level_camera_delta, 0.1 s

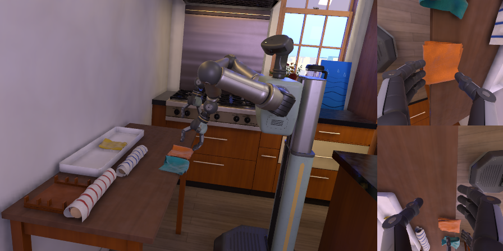R 42 409 1670, -20 98 -6, 97 19 -15, 70, tips 0 -45 145, 23 43 146, 0 43 146, -23 43 147. L 43 480 1386, -40 91 7, -90 -41 14, 59, tips 0 40 145, 23 -37 146, 0 -37 146, -23 -38 147. Base. Camera 545, 2 27 96, 100 -8 0

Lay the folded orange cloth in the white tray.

R500500500500500500500t500501500i500500500m500500500r500500500 L511507499501500509501t500500500i500500500m500500500r500500500 B500500500
